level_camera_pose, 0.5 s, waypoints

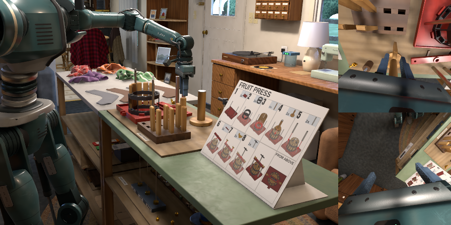R -192 -1 951, 0 100 0, 24 0 97, 110. L 67 356 1557, 0 100 0, -28 0 96, 30. Base. Camera 519, 0 28 96, 100 -1 0
R452500488500600500524500597110 L517589639500600500472500596030 B500500500

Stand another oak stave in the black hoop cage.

L516596639499600500472500596030
